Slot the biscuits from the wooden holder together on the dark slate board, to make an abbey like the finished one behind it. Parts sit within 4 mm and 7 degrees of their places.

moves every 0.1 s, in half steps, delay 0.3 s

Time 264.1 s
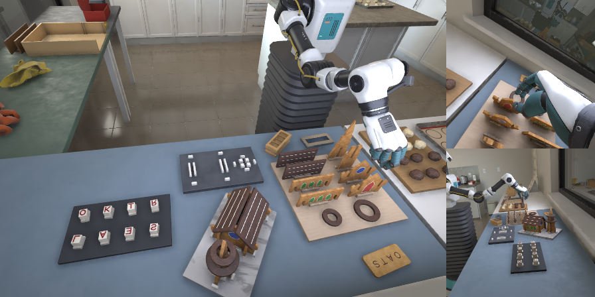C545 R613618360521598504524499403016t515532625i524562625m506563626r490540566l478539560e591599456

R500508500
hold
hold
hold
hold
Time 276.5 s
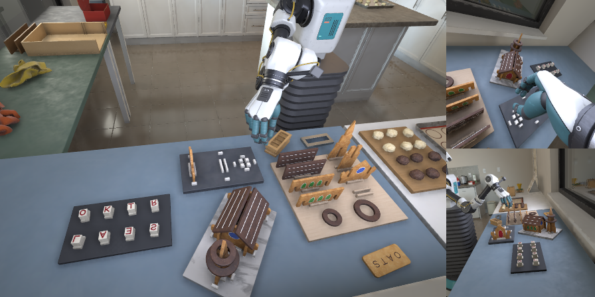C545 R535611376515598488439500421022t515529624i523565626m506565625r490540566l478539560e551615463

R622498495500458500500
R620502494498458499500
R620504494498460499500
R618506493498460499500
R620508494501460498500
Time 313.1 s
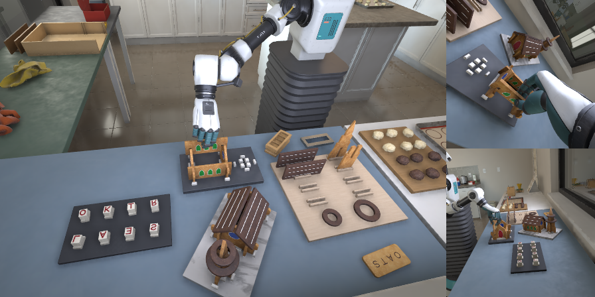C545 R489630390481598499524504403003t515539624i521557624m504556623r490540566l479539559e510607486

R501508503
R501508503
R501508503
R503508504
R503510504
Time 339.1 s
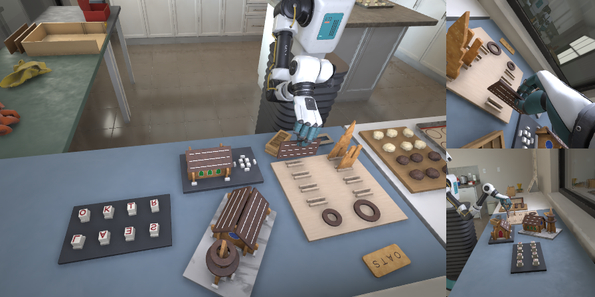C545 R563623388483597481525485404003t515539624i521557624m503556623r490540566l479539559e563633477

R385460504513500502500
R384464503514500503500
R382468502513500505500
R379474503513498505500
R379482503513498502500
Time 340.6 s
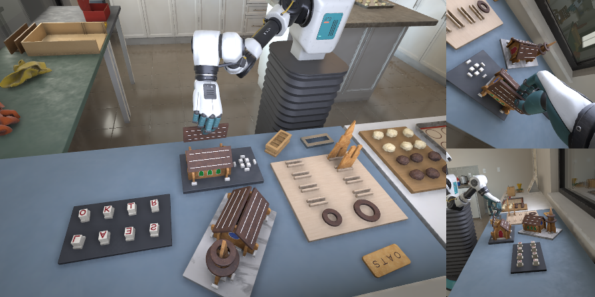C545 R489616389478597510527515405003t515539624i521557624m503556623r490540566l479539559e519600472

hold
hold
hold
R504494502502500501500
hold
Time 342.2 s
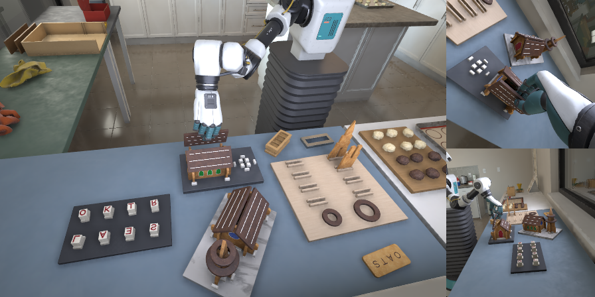C545 R490619388477596517526523406003t515539624i521557624m503556623r490540566l479539559e524598467

R502498501506502501500
R503496499506500501500
R504496502506500501500
R504496502506502501500
R502498501506502501500
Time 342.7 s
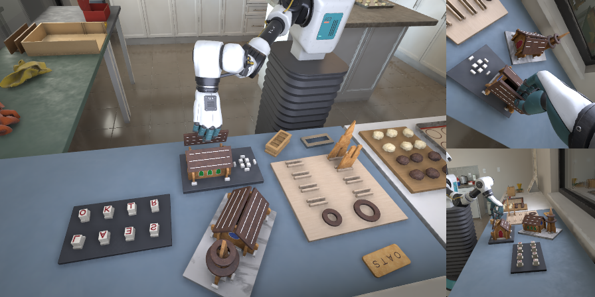C545 R490619388477595523524528407003t515539624i521557624m503556623r490540566l479539559e527595463

R503498499506502501500
R504498500506500501500
R504498502506500501500
R503502504
R503504504502502501500
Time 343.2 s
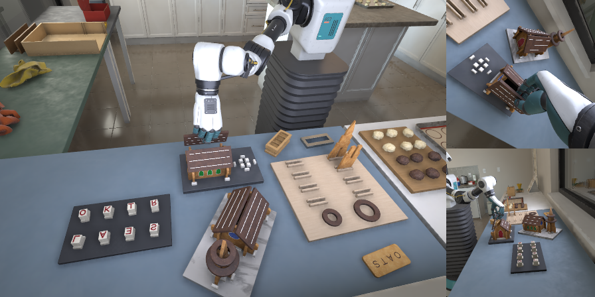C545 R490619387477593529523534409003t515539624i521557624m503556623r490540566l479539559e531590460

R504508505502502501500
R504508505
R503508504
R502508505
R502506505
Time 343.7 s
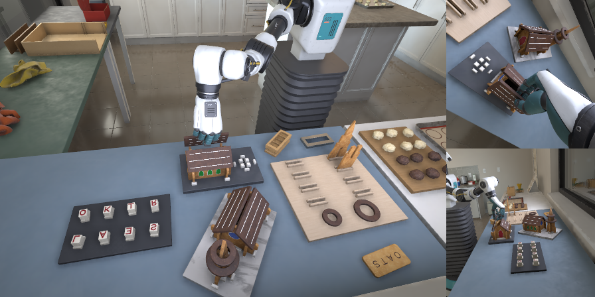C545 R490621387477592532522537410003t515539624i521557624m503556623r490540566l479539559e533588458

R502506505
R503506504
R503506504
hold
Rm500498499
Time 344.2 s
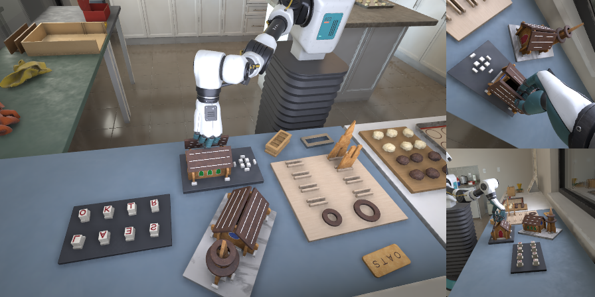C545 R490624387477592532522537410003t515539624i521557624m503556623r490540566l479539559e533589459

R503496504t501512496
hold
hold
hold
Rt500513495m500499499
hold
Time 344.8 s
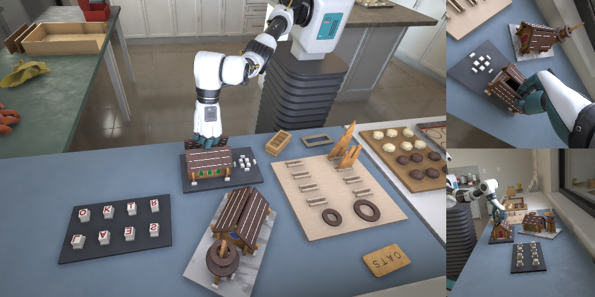C545 R490624387477592532522537410003t515539624i521557624m503556623r490540566l479539559e533589459

Rt498496500i500499500m500502500
Rt499495500m500503500
Rt500495500i500499500
R504496505t501494501
Rt500493501m500504502
Rt498493500
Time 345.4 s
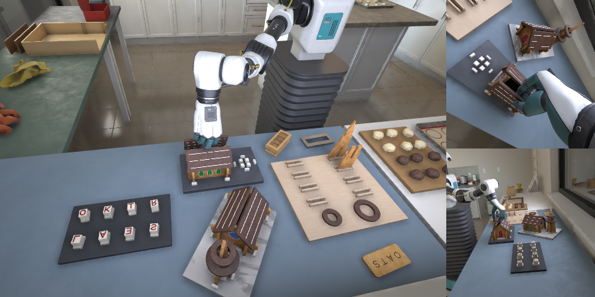C545 R490624387477592532522537410007t514534624i521556624m503556621r490540566l479539559e533589459

Rt497494500
R503498504t497494500m499504502
Rt498493500
Rt498493500
Rm499504502
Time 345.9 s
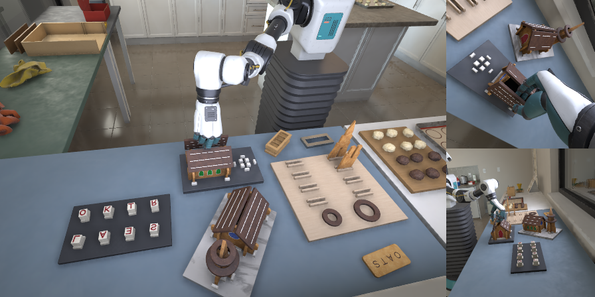C545 R490624387477592532522537410016t512526625i521556624m503557622r490540566l479539559e533589459

Rt500498500
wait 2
R504494502m500504501
R503490499
R504482497t500500499m501503500
R505476496
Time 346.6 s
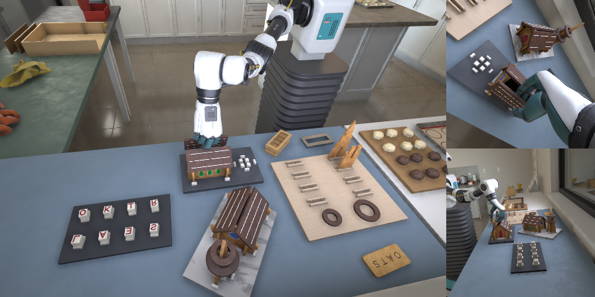C545 R490624387477592532522537410023t511519625i521556624m503557623r490540566l479539559e533589459

R505472494
R504468493t500501500m500499500
R505474496m500498500
R504480500m500497500
Rt499500500i500499500
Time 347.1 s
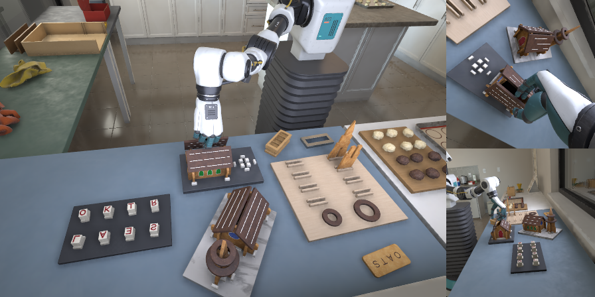C545 R490620385477592532522537410024t511519624i521556624m504560623r490540566l479539559e535581456

Ri499498500m500497500
Rt500499500
Rm500497500
hold
Rm500499501
hold
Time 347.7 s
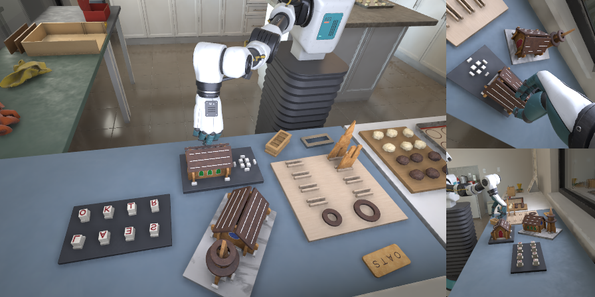C545 R490618384477592532522537410020t511519624i521554624m504554623r490540566l479539559e536577455

R504496509m500501501
Rm500501501
hold
Rm500501501
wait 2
R511494505499500497500t504509500i503508501m503507500
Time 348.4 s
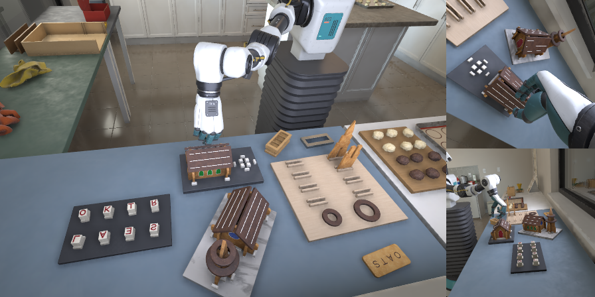C545 R490618384477592532522537410021t511519624i520554624m504555625r490540566l479539559e535579455

R521494507
R540492505497502492500t504509500
R561490504497502487500t502504500
R583486505497504480500t501504499i500498499m500498499
R601484505496504478500t500503500i501500500m500500501
R610484505495504475500t500504500i500499500m500499500
R614484505496504473500t500507498i500497499m500498499r500501498l500500498
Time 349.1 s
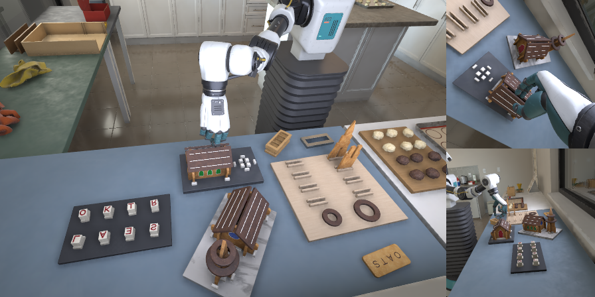C545 R499617384483594531523534409018t515529624i523562625m507562625r490540566l479539559e536588457

R615484503497506471500t500500501i500501500m500501500r499500500l500500501
R615484503497506471500t500498501r500500501l500500501
R614486502496506473500
R615488503496504473500
R615488503496504473500
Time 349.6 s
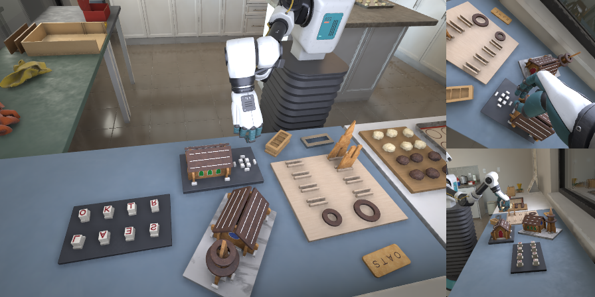C545 R523614385502596528526527407010t515535623i524559624m507560624r490540565l479539558e538598459

R615488503496506473500
R614490502496506473500
R614492502496506473500
R614494502494504472500
R613496504496504473500
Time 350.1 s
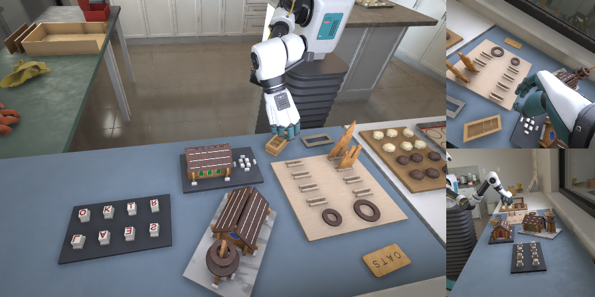C545 R554612385526594524526517405016t515532625i524562625m507562625r490540566l479539560e545608461

R613498504495506475500
R614500502495506475500
R611506503495506475500
R606512503495504475500
R593518503496504478500
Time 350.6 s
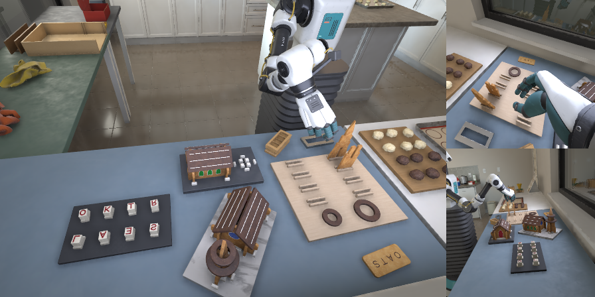C545 R582611385547586519525507403016t515532625i524562625m507562625r490540566l479539560e557617463

R573522502498502483500
R546526503498502490500
R523524503498502495500
R508518502
R504508502
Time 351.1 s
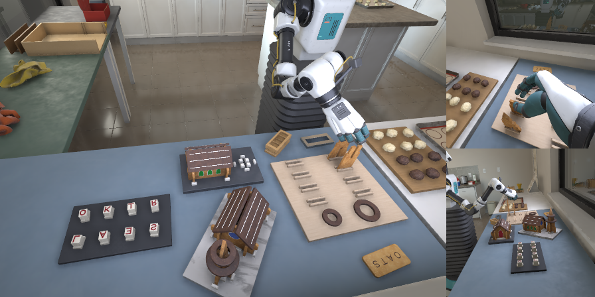C545 R605615385562577515523501403016t515532625i524562625m507562625r490540566l479539560e568625468

hold
R503500504
hold
hold
hold
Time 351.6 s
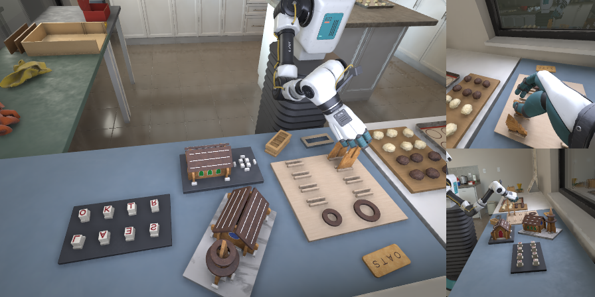C545 R606619385563576514522500402016t515532625i524562625m507562625r490540566l479539560e569626470

hold
hold
R498496499
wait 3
R503500499
R502504496
R501516498
R500526500
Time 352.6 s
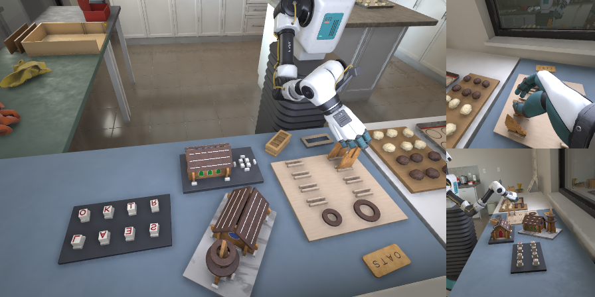C545 R606619384563576514522500402016t515532625i524562625m507562625r490540566l479539560e569626469

R501534503
R501532503
R503524504
R503516504
R502506501
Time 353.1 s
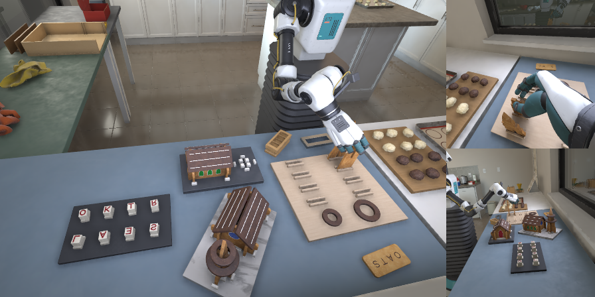C545 R606625384563576514522500402016t515532625i524562625m507562625r490540566l479539560e568628471

R502500501
hold
hold
Rt500506500i498497500m499495498
hold
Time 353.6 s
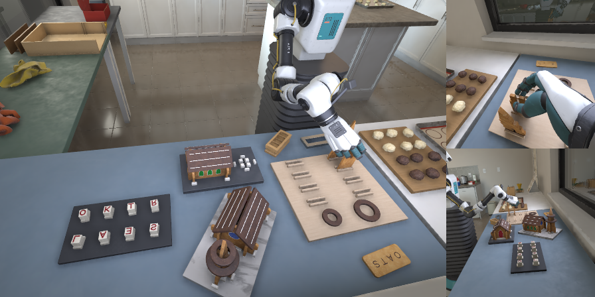C545 R606629384563576514522500402016t515532625i524562625m507562625r490540566l479539560e568629472

Rt500507499i498496499m499495498
Rt501509498i499495498m499496498
Rt501508498i499495499m499496499
Rt501509498m499496499
Rt501510497
Rt501511496i500495498m500495498
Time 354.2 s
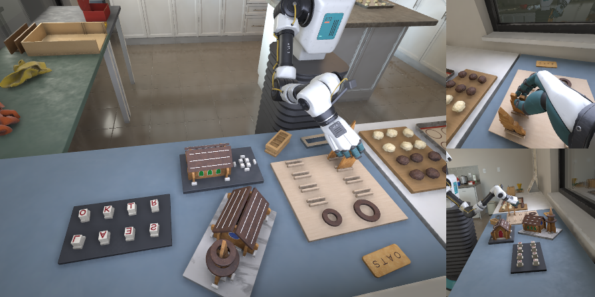C545 R606628384563576514522500402003t516539624i522558624m505557623r490540566l479539560e568629472

Rt501511496
Rt501512496
Rt501512495
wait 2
R501492503
R501484503
R498466504
R489452503499506502500
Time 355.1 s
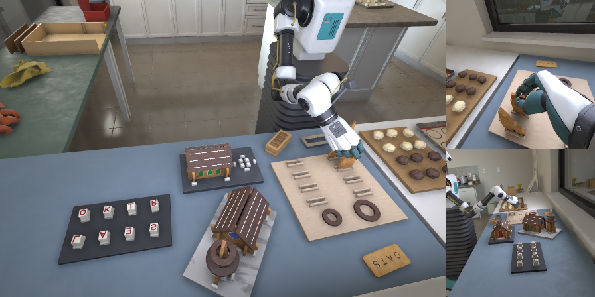C545 R606628384563576514522500402001t516541624i522557625m504557623r490540566l479539560e568629472

R468444506499518502500
R444446509499530502500
R427456512500538500500
R422466512500542500500
R423474510500542500500
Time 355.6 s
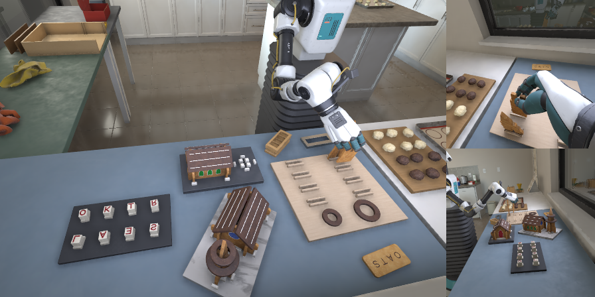C545 R602620384563577509515499401001t516541623i522558625m504557623r490540566l479539560e567628471

R425478511499542502500
R425482511499542502500
R425484511497542501500
R425488511498542499500
R426488509500542500500
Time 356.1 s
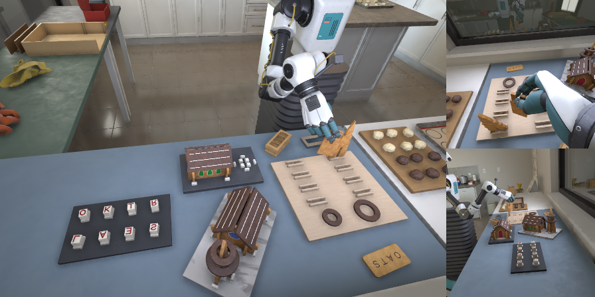C545 R581613385562577484477499403001t516541623i522558625m504557623r490540566l479539560e554631476

R426490509500542500500
R426492509499542502500
R425496511499542502500
R426496509499542502500
R426498509499542502500
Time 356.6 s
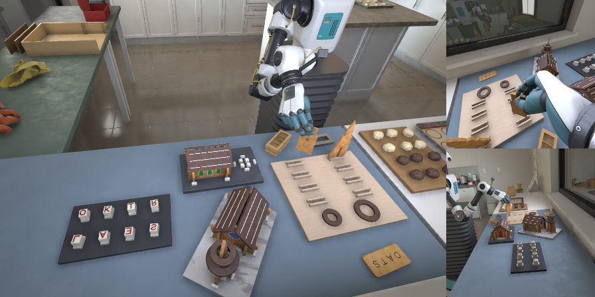C545 R562611386552577463444498417001t516541623i522558625m504557623r490540566l479539560e545632482

R427498510499542502500
R427502510500542500500
R426504509500542500500
R427508507499542502500
R428514508499542502500
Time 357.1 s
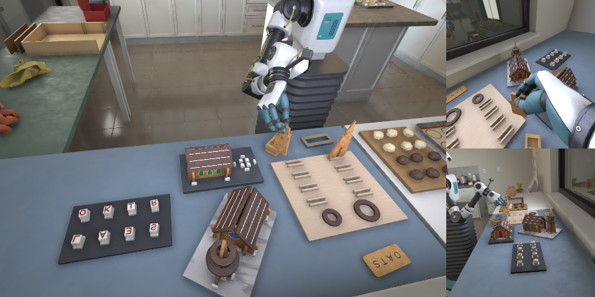C545 R545611387538577448421497438001t516541623i522558625m504557623r490540566l479539560e540632484

R436524507499540502500
R441530506500536500500
R461532505502524501500
R480528503500512500500
R495520504
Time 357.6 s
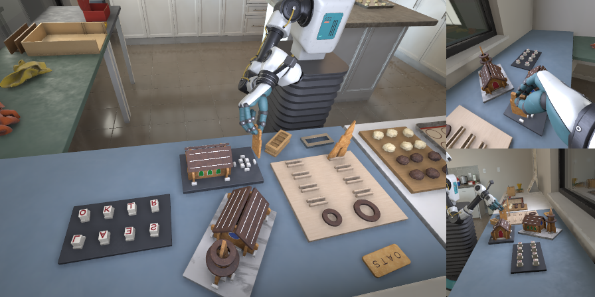C545 R526615388518576438405497469001t516541623i522558625m504557623r490540566l479539560e536632487

R501510503
R501500503
hold
hold
hold
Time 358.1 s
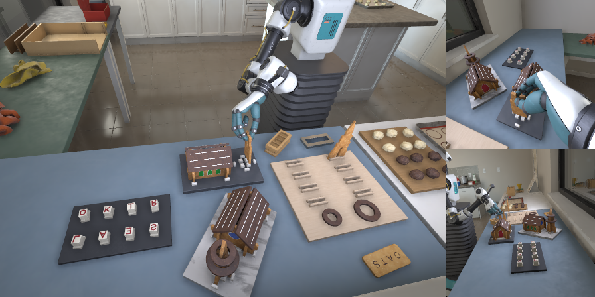C545 R522621388513576437403497476001t516541623i522558625m504557623r490540566l479539560e535633489

R504496502500502504500
R504498502500502509500
R506504501499504511500
R505508503500504513500
R505512503
R503510504499502506500
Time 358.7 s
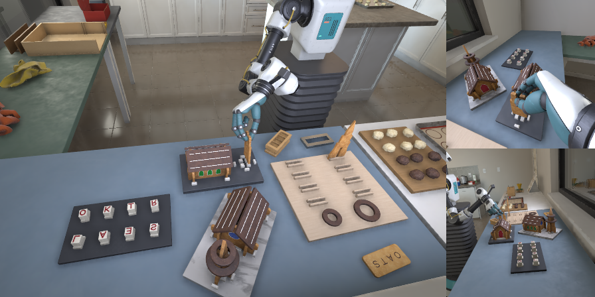C545 R522621388510577437403493477001t516541623i522558625m504557623r490540566l479539560e537634489

hold
R501500503
hold
hold
R502496501
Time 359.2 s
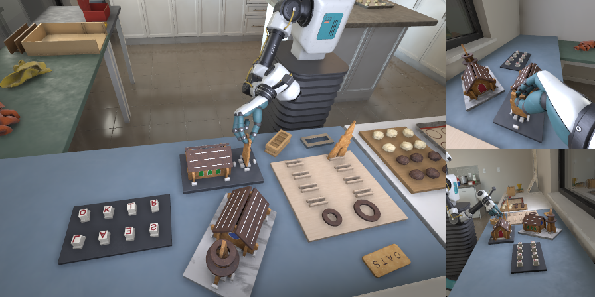C545 R522624388504577436403488479001t516541623i522558625m504557623r490540566l479539560e540637490

R502498501
R501502503
R501506503
R501508503
R502508501
R502506501
R501506503
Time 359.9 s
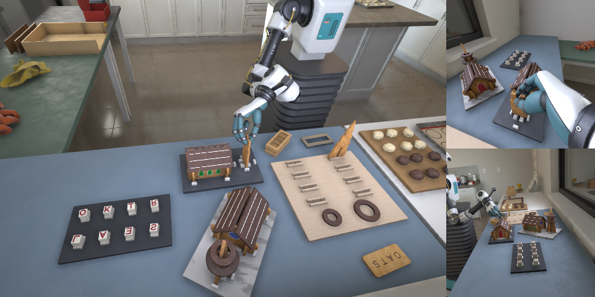C545 R522626388504577436403488479001t516541623i522558625m504557623r490540566l479539560e540637491

hold
R503500504
R504498502501500498500
hold
R501498503
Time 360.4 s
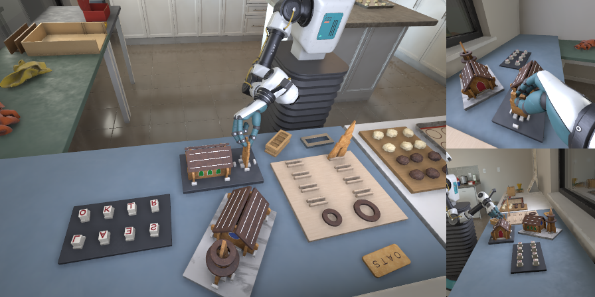C545 R522628388504577436403488479001t516541623i522558625m504557623r490540566l479539560e540637492

Rt500509497i500496499m500496499
Rt500503499i500499500m500499500
Rt500499500i500501500m500501500
Rt500497500i500503500m500503500
Rt500495500i499505500m500505500
Rt499489500i500508500m501508501
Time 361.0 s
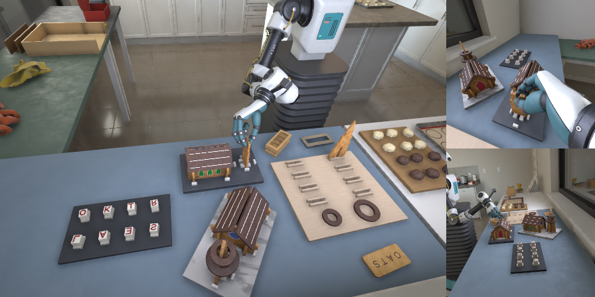C545 R522628388505577436403489479002t516541624i522559625m504557624r490540566l479539560e540637492

Ri501504500m501505501
Rt499493501m501503501
hold
Ri501500500m501500500
Rm501500500
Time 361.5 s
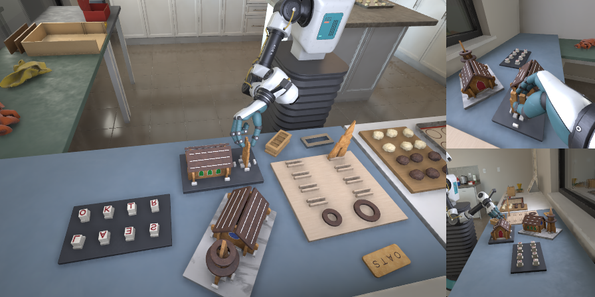C545 R522628388505577437403489479021t515529624i523566625m505565625r490540566l479539560e540637492

hold
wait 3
R502490501
R502482501
R502466501
R505450503
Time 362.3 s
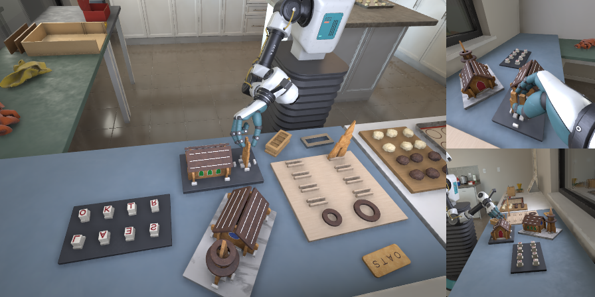C545 R522628388505577437403489479022t515528625i524565625m506565625r490540566l479539560e540637492

R518430505498490499500
R535420507498480495500
R552426509497468492500
R564444511498464490500
R570458509497460489500
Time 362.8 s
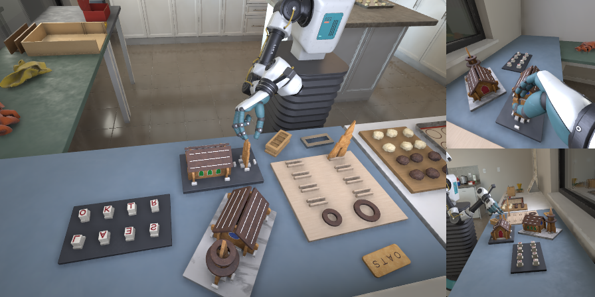C545 R524618388507577436404489476022t515528625i524565625m506565625r490540566l479539560e540635488

R570464509497458489500
R570468509497458489500
R570470509497460489500
R571474507497460489500
R571476507497460489500
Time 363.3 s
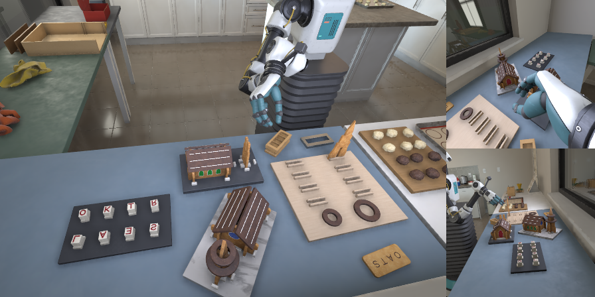C545 R542606390535574442417497445022t515528625i524565625m506565625r490540566l479539560e535631486

R571478507497458489500
R571478507497458489500
R569480506497460489500
R569482506497460489500
R571484505497460489500
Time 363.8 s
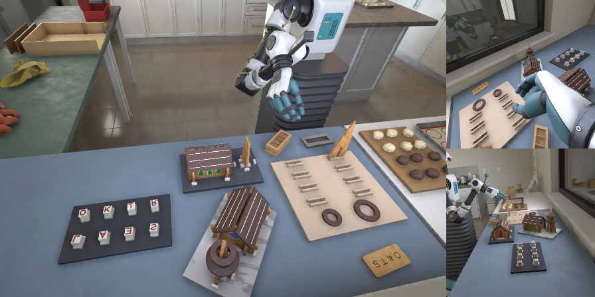C545 R559601392559568457440501420022t515528625i524565625m506565625r490540566l479539560e531628486

R571486505497460489500
R571488505497460489500
R571488507497460489500
R571492505497460489500
R571494505497460489500
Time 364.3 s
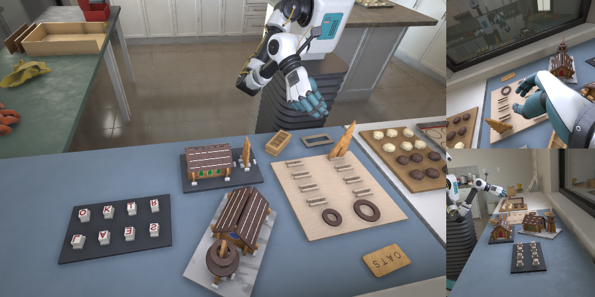C545 R575598394575562476467503406022t515528625i524565625m506565625r490540566l479539560e532627483

R574498504497458489500
R571502505497460489500
R569512506497462489500
R560520506496468491500
R543526504496478494500
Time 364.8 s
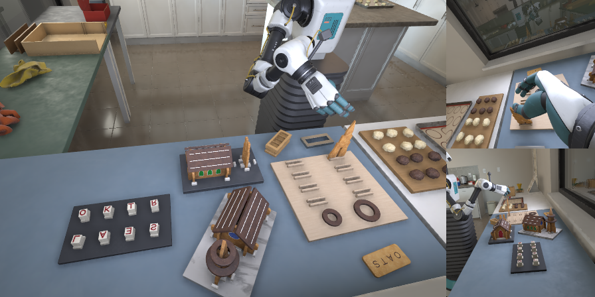C545 R594597396584554505504502400022t515528625i524565625m506565625r490540566l479539560e542627477

R523526503499488497500
R510520503
R503512504
hold
hold
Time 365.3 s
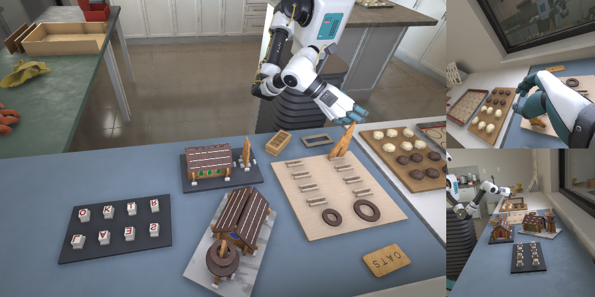C545 R603603397585550519521500402022t515528625i524565625m506565625r490540566l479539560e548629476

R502496501
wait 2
R502504501t500503499
R502514501t500507498i500498499m500498499r500500498l500500499
R502530501t500502499i500501500m500499500r500500499l500500499
R504542502t500504499i500499500m500498499r500500499
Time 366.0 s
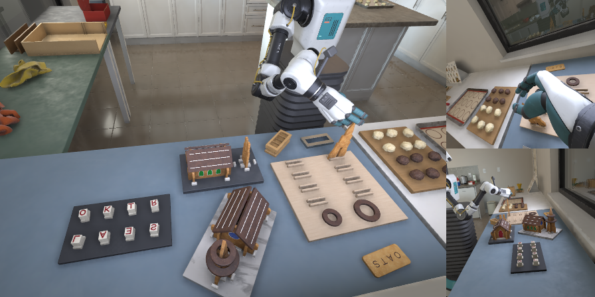C545 R603604397585550518521500402022t515528625i524565625m506565625r490540566l479539560e548629477

R503552504t501507499i500497500m500497499r500500497l500500498
R503552504t501509498i499496499m500496499l501500497
R501540503i499497499r500500497
R502524501t499495501i500502500m500502501r500500503l500500502
R501512503t499497501i500500501m500501501r500500502l500500502
